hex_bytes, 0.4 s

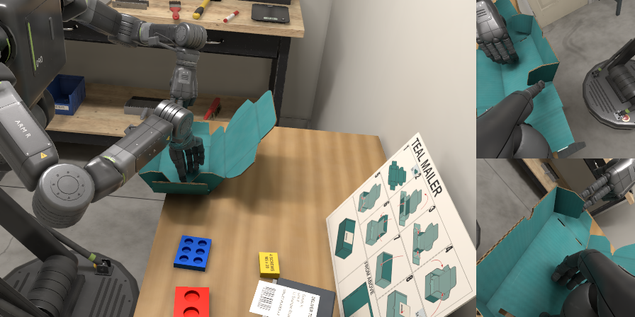R -76 765 1039, 20 97 -12, 0 12 99, 48, tips 15 16 124, 21 77 125, 4 79 125, -12 79 122, -28 81 110. L -137 735 1321, -19 95 26, -7 -27 96, 96, tips 17 31 114, 28 -144 96, 4 -154 102, -9 -32 63, -17 -31 94. Base. Camera 1637, 4 56 83, 100 -8 0

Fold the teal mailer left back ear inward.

7F87FF8068008008005F48008008008077F480C800800800800800800800800800468A2C87678F8608B50008008008007F381781C8008008007F47CC7DB80A81B7B1800800800
